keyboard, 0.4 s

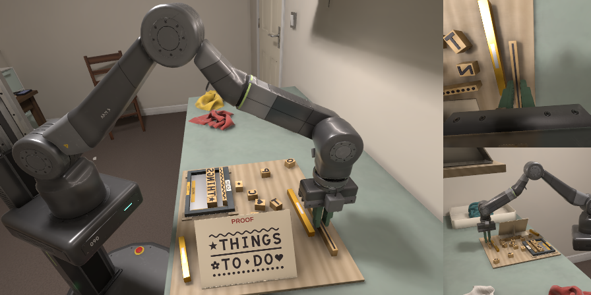R 201 482 403, 0 100 0, 100 0 7, 11. Base. Camera 519, -5 53 85, 100 9 0

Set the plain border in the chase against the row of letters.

> a23 r41 w13 x2
